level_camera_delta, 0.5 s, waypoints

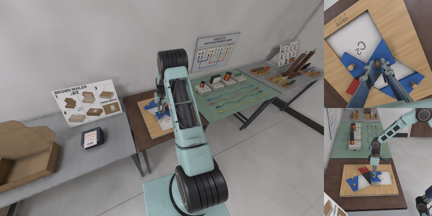R -6 682 619, 0 100 1, -99 0 -15, 16. Base. Camera 752, 0 72 69, 100 0 0

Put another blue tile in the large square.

R500518492499500500484
